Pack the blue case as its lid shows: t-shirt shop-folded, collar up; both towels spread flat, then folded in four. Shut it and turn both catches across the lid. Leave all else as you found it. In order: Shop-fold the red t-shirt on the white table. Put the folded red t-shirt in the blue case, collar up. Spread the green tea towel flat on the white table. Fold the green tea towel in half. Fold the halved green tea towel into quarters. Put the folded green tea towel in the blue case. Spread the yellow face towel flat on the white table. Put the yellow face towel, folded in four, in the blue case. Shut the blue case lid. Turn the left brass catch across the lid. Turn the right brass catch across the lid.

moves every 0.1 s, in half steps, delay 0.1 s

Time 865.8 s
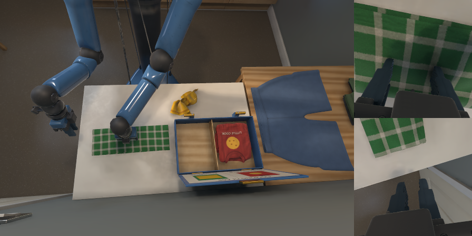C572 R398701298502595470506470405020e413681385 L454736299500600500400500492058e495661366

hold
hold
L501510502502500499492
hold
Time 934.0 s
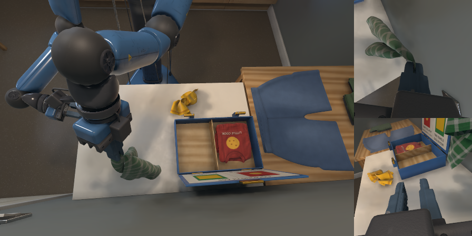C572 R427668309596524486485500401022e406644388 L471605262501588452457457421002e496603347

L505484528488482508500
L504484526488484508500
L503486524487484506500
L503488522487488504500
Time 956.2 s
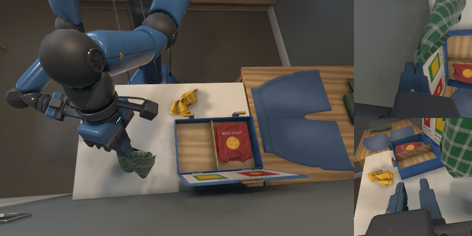C572 R427668309596524486485500401022e406644388 L477606263515590459535534587002e494601346

hold
hold
hold
hold
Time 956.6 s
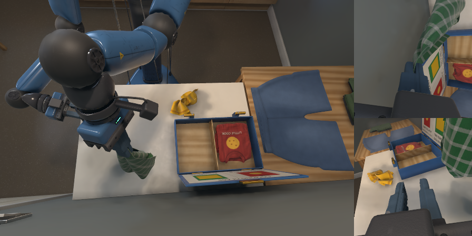C572 R427668309596524486485500401022e406644388 L477606263515590459535534587002e494601346

hold
hold
hold
hold
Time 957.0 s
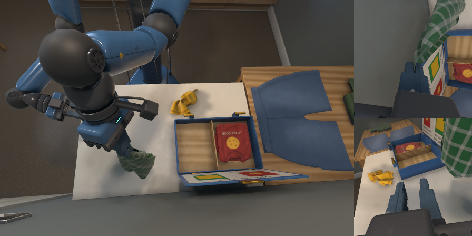C572 R427668309596524486485500401022e406644388 L477606263515590459535534587002e494601346

hold
hold
hold
hold
hold
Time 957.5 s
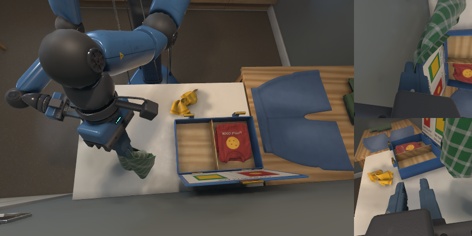C572 R427668309596524486485500401022e406644388 L477606263515590459535534587002e494601346

hold
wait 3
L500498500500498500500
L500498500499496503500
L501500502499494504500
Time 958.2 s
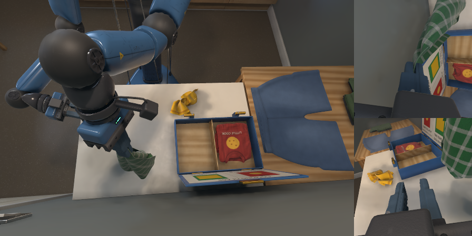C572 R427668309596524486485500401022e406644388 L477606263516590459534534588002e494600346

L501500502499492504500
L500500500499490504500
L500498500497488505500
L501498502497488505500
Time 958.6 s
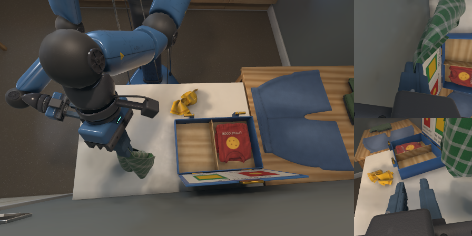C572 R427668309596524486485500401022e406644388 L477606263515590459527536589002e494600346

L501500502498488507500
L500500500499486509500
L500498500499486509500
L501498502498484507500
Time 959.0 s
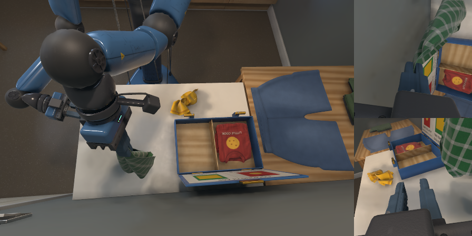C572 R427668309596524486485500401022e406644388 L476606263514590459516539591002e494600346

L501500502496484508500
L500500500497484509500
L500498500499482509500
L501498502499482509500
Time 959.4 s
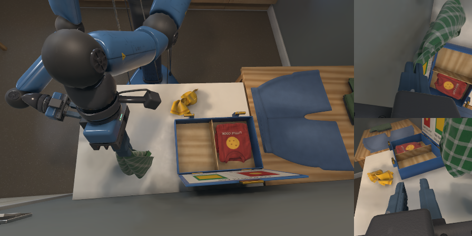C572 R427669309596524486485500401022e406644388 L477606264514590459503541591002e495601346

L501500502497482511500
L500500500497480511500
L500498500497480509500
L500498500497482509500
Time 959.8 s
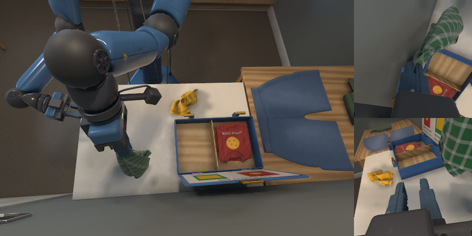C572 R427668309596524486485500401022e406644388 L477606264513591459487542590002e495601346

L501500502497482511500
L501500502497480511500
L500498500497480509500
L500498500497482509500
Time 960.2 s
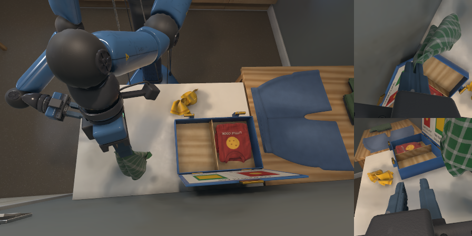C572 R427668309596524486485500401022e406644388 L477606264511591459470542586002e495601346

L500498500497482509500
L500500500499482509500
L501500502499484509500
L501498502497484509500
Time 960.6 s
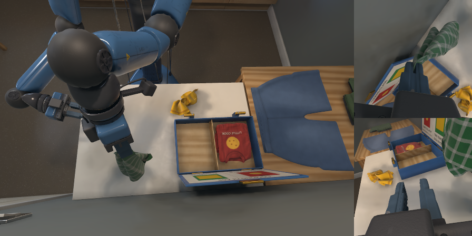C572 R427668309596524486485500401022e406644388 L477606263511591459456541580002e495601346

L500498500499486509500
L500500500498486507500
L500500500498486507500
L501500502498488507500
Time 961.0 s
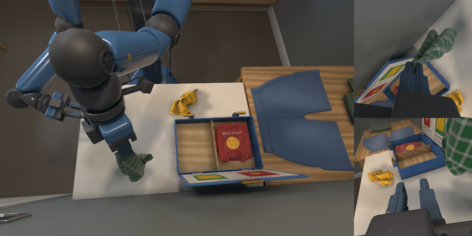C572 R427668309596524486485500401022e406644388 L477606263510590459445540573002e496601346

L501498502498490507500
L500498500499490504500
L500498500499490504500
L500498500499492504500
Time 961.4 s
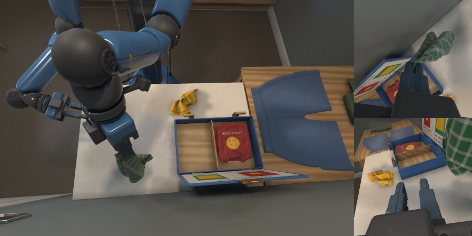C572 R427668309596524486485500401022e406644388 L477606263509590458437538568002e496601346

L501500502499494503500
hold
hold
hold
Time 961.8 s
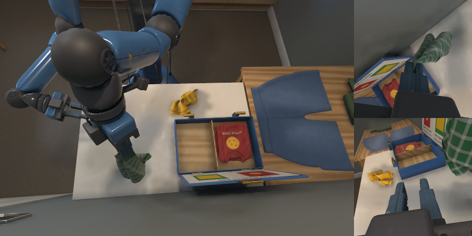C572 R427669309596524486485500401022e406644388 L477606264509590458433537565002e496602346

hold
hold
hold
hold
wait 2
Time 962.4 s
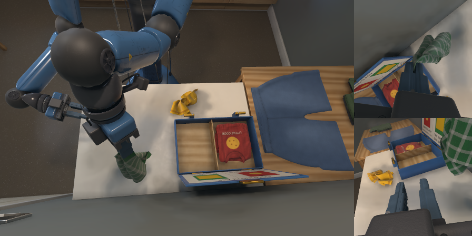C572 R427668309596524486485500401022e406644388 L477606264509590458433537565002e496602346

hold
hold
hold
hold
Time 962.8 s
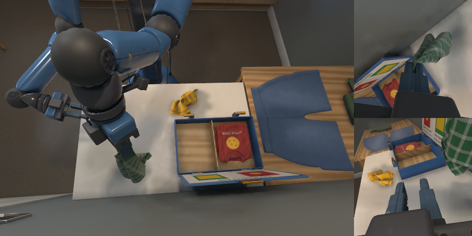C572 R427668309596524486485500401022e406644388 L477606264509590458433537565002e496602346

hold
hold
hold
hold
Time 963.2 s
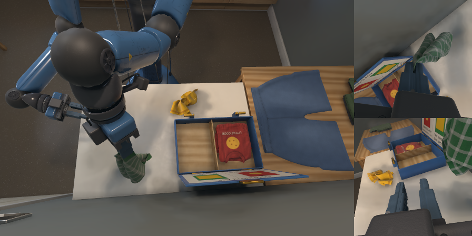C572 R427668309596524486485500401022e406644388 L477606264509590458433537565002e496602346

hold
hold
L501498502499496504500
L499498503500494506500
L499498504500494506500
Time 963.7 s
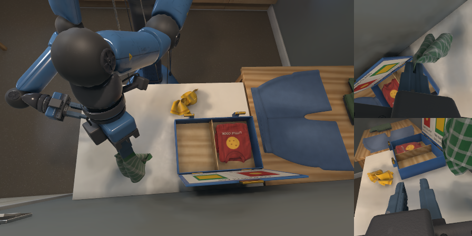C572 R427669309596524486485500401022e406644388 L477606264509590458432536564002e496602346

L501498504500494506500
L501498504499494509500
L499498504499494509500
L499498504500492508500
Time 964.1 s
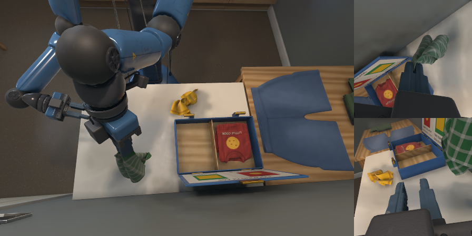C572 R427668309596524486485500401022e406644388 L476606264506591458428533561002e497602346

L499496504501492510500
L498496507500492513500
L498498507499490511500
L498498507499490511500
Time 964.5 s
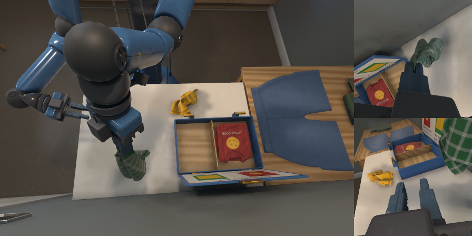C572 R427669309596524486485500401022e406644388 L476605265501591458422527556002e498603346

L500496508500490513500
L500496508500490515500
L498496507500488515500
L499496509500488515500
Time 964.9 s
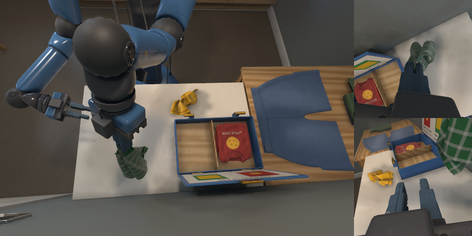C572 R427668309596524486485500401022e406644388 L476605267496591458416519550002e499605347

L500496508500488515500
L499496509500488515500
L499494509498488515500
L499494511498486515500
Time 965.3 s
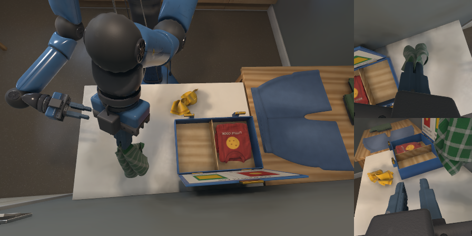C572 R427668309596524486485500401022e406644388 L476604269490590458410510542002e501607347

L499494511499486517500
L499496511499486517500
L499494511499486517500
L499494511500486519500
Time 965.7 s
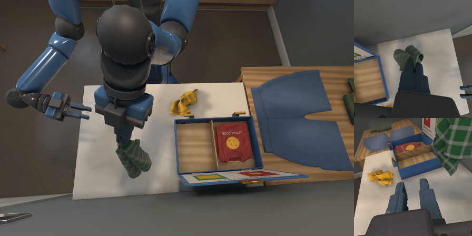C572 R427668309596524486485500401022e406644388 L475603271483588455405499532002e503609349

L499496511502486518500
L500494513502484518500
L500492513500484519500
L500494513500484519500
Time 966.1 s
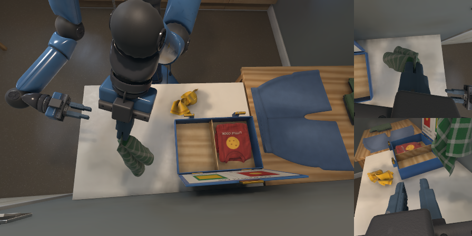C572 R427668309596524486485500401022e406644388 L475602273477585453403485521002e505612350

L500494513500484519500
L500492513498484521500
L500494515498486521500
L499492517499498517500
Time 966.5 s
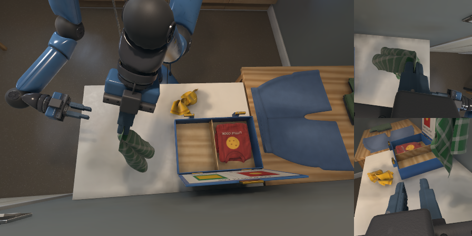C572 R427668309596524486485500401022e406644388 L475600276470581449405471510002e507616353

L497492518498510515500
L498492520498518513500
L498492521498522513500
L498492521498524513500
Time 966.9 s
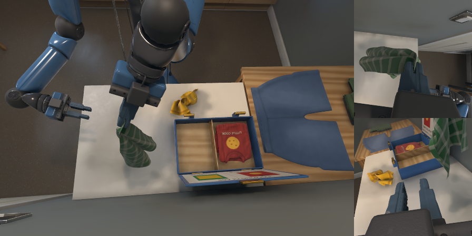C572 R427668309596524486485500401022e406644388 L475599280458576450410460514002e511619354

L499492523496524514500
L498490526495524512500
L498490526497524511500
L500492525498526513500
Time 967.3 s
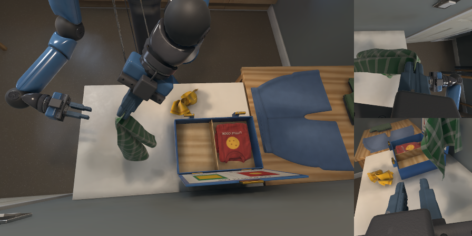C572 R427668309596524486485500401022e406644388 L474597285443570457418452531002e516621355

L499492523496526514500
L499490523496524514500
L499490523498524513500
L498492521498524513500
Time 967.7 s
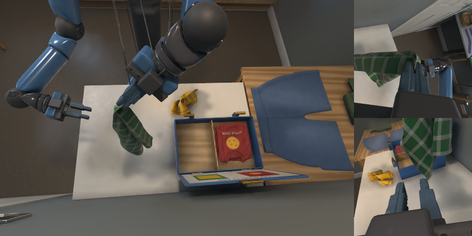C572 R427668309596524486485500401022e406644388 L474595290429563467430446547002e520623356

L498494520495524512500
L499494517493522511500
L498494515490522509500
L498494513488520508500
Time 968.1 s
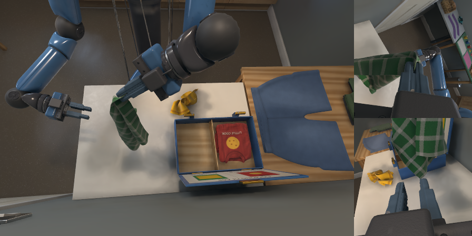C572 R427668309596524486485500401022e406644388 L474594294419555479445442560002e524623357

L499494511485518507500
L499494511485518505500
L499496511485518505500
L499496511485518505500
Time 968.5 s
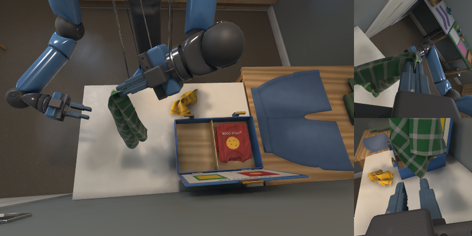C572 R427668309596524486485500401022e406644388 L473593297414549486457446573002e525624358

L499494511483518505500
L499494511485518505500
L499496511485518505500
L499496511485516505500
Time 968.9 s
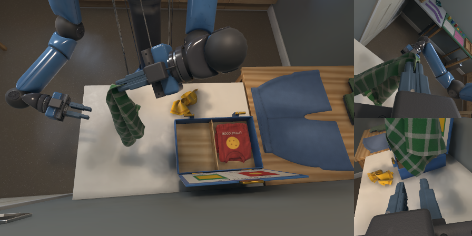C572 R427668309596524486485500401022e406644388 L473592299411544492470454584002e526624358

L499496509487516504500
L500496508487516504500
L500496508487516504500
L500496508487514504500
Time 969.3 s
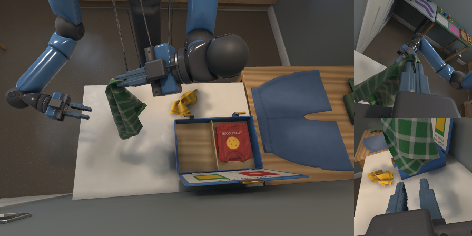C572 R427668309596524486485500401022e406644388 L473591301409541498482463591002e527624358

L500496506489514504500
L498498507489514505500
L500498506489512505500
L500498506489512504500
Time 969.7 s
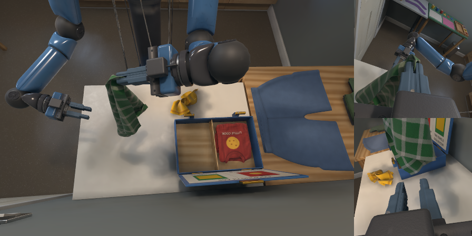C572 R427668309596524486485500401022e406644388 L473590302408538505493471596002e527624357

L500498506489512504500
L499498504490512503500
L501498504490512503500
L501498504490510503500
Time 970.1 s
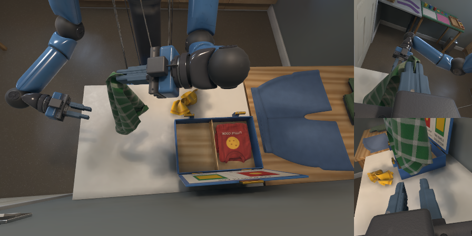C572 R427668309596524486485500401022e406644388 L473590304407536510503479598002e527623356

L499498504492508502500
L499498504492508502500
L501498502492510502500
L501500502492508502500
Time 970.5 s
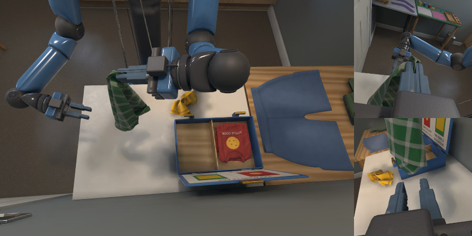C572 R427668309596524486485500401022e406644388 L473590304407535514510486598002e527622356

L501500502494506502500
L501498502496504501500
hold
hold
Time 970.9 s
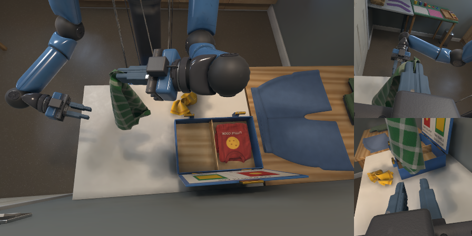C572 R427669309596524486485500401022e406644388 L473590304408534517515490598002e527622355

hold
hold
L498500501498502501500
L499500503496506501500
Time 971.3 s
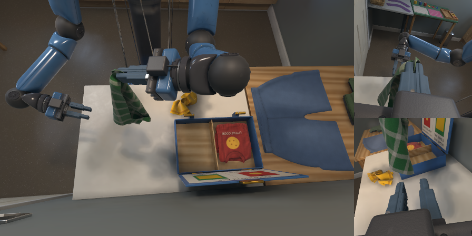C572 R427668309596524486485500401022e406644388 L473590304408534517515490598002e527621355

hold
hold
hold
hold
